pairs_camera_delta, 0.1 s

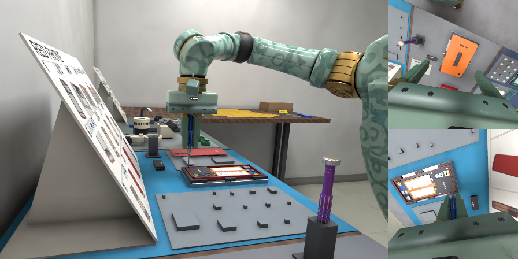R -11 32 641, -5 98 18, -97 0 -24, 13. L 233 -29 147, -5 98 18, 40 18 -90, 110. Base. Camera 221, 5 -98 -18

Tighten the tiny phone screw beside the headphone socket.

R: position x=+0 y=+6 z=+2 rotation rx=-1.4 ry=+28.9 rz=+5.2 grip=-13 | L: position x=-1 y=+0 z=+0 | base forward=+0 left=+0 turn_left=+0.0
